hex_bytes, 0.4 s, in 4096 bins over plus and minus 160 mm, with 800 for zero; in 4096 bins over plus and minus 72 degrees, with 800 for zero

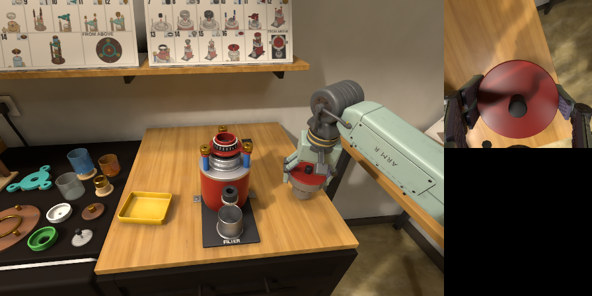R 229 403 434, 5 98 20, 97 0 -24, 91. Base. Head -1 35. Camera 475, 0 57 82, 100 0 0

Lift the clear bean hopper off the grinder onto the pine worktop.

7EB80084B8008008004A3800800800800800
